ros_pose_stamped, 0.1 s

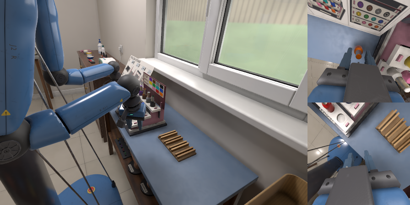R 313 -90 133, 20 28 -94, 81 -58 0, 34. L 382 333 57, 17 2 -99, 10 -99 0, 42. Base. Camera 112 -607 535, 43 78 -46, 88 -47 3
right_pose: {position: {x: 0.3128, y: -0.0900, z: 0.1334}, orientation: {x: -0.877, y: -0.450, z: -0.152, w: 0.080}}
right_gripper: {position: 0.0345}
left_pose: {position: {x: 0.3822, y: 0.3330, z: 0.0565}, orientation: {x: -0.995, y: -0.051, z: -0.085, w: 0.004}}
left_gripper: {position: 0.0415}
base: {forward: 0.0000, left: 0.0000, turn_left: 0.000}

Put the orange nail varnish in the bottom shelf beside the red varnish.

right_pose: {position: {x: 0.3128, y: -0.0900, z: 0.1333}, orientation: {x: -0.877, y: -0.450, z: -0.152, w: 0.080}}
left_pose: {position: {x: 0.3824, y: 0.3331, z: 0.0555}, orientation: {x: -0.995, y: -0.051, z: -0.085, w: 0.004}}
left_gripper: {position: 0.0016}
base: {forward: 0.0001, left: -0.0001, turn_left: 0.000}
